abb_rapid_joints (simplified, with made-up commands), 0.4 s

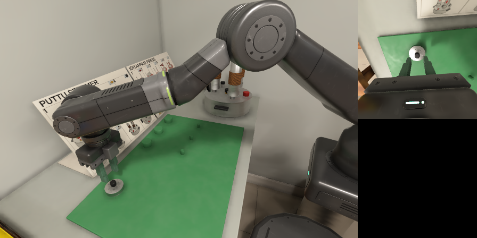R joints -42 71 32 0 77 29, 649 440 78, 0 0 -100, 23 -97 0, 32. Torso joints 457. Base. Camera 254 604 468, 53 -68 -50, -80 -59 -4
MoveAbsJ [-41.8,71.1,32.0,0.1,77.0,28.6], v10, fine, tool0;
g_MoveTo 32.1;
Set_torso [456.9];
Set_base [0.0,0.0,0.0];

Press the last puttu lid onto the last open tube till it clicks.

MoveAbsJ [-41.8,73.1,32.4,0.1,74.5,28.7], v80, fine, tool0;
Set_base [0.0,-0.1,0.0];
